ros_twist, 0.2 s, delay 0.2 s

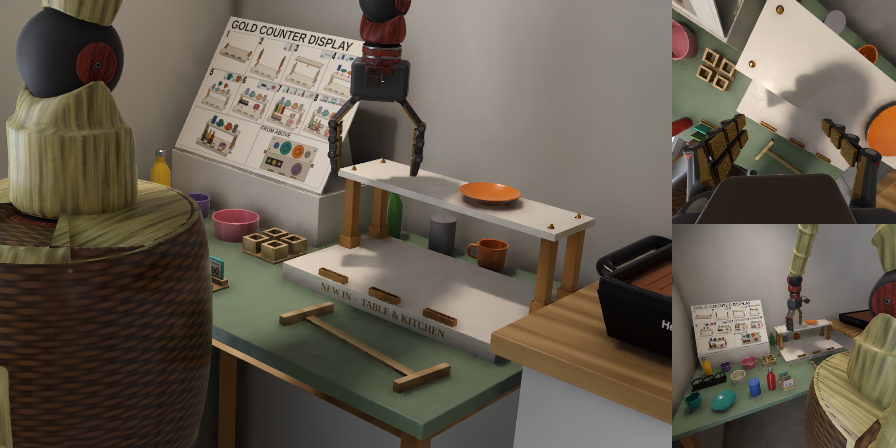R 564 -186 174, 0 -1 -100, 33 -94 1, 116. Base. Camera -961 -854 635, 85 41 -32, 45 -89 5

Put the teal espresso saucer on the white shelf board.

twist: {linear: {x: -0.057, y: 0.274, z: -0.042}, angular: {x: 0.00, y: 0.00, z: 0.00}}
gripper: {position: 0.116}
cmd_vel: {linear: {x: 0.000, y: 0.000}, angular: {z: 0.00}}
